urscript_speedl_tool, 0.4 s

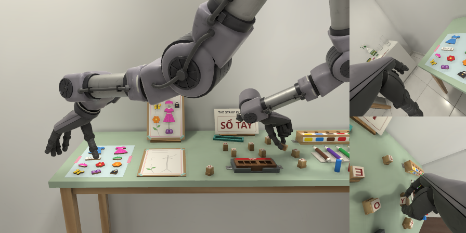R 396 423 977, 33 89 -32, 77 -6 63, 6, tips 14 32 124, 22 62 125, 5 45 62, -12 43 55, -28 40 51. L -277 327 728, 0 100 0, 93 0 -37, 96, tips 15 12 123, 26 -105 124, 5 -106 125, -16 -106 122, -40 -102 103. Base. Camera 477, -1 30 95, 100 2 0

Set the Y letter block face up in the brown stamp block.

speedl(in_tool([0.008, 0.011, -0.013, -0.09, 0.16, -1.09]), a=5) # right
rq_move(255) # right
set_thumb([0.000, 0.000, 0.000]) # right
set_index([0.000, 0.000, 0.000]) # right
set_middle([0.000, 0.000, 0.000]) # right
set_ring([0.000, 0.000, 0.000]) # right
set_little([0.000, 0.000, 0.000]) # right
speedl(in_tool([0.000, 0.000, 0.000, 0.00, 0.00, 0.00]), a=5) # left
rq_move(0) # left
set_thumb([0.000, 0.000, 0.000]) # left
set_index([0.000, 0.000, 0.000]) # left
set_middle([0.000, 0.000, 0.000]) # left
set_ring([0.000, 0.000, 0.000]) # left
set_little([0.000, 0.000, 0.000]) # left
set_base([0.000, 0.000, 0.000])
